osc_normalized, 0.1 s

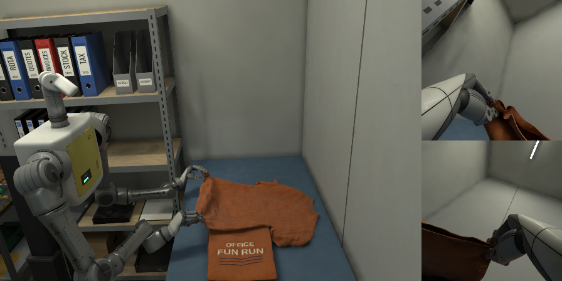R 514 141 146, 87 40 -28, 26 12 96, 0, tips 17 41 135, 26 54 136, 6 53 136, -11 52 132. L 490 561 145, 98 11 -16, -3 -72 -70, 0, tips 17 -42 134, 27 -54 136, 7 -51 135, -11 -52 132. Base. Camera 767 -1128 1077, -13 91 -40, 99 11 -7

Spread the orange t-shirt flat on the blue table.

[-0.060, -0.004, -0.054, -0.011, 0.014, 0.000, 1.00, 0.000, 0.000, 0.000, 0.000, 0.000, 0.000, 0.000, 0.000, 0.000, 0.000, 0.000, 0.000, -0.057, -0.003, -0.052, 0.000, 0.026, 0.005, 1.00, 0.000, 0.000, 0.000, 0.000, 0.000, 0.000, 0.000, 0.000, 0.000, 0.000, 0.000, 0.000, 0.000, 0.000, 0.000]
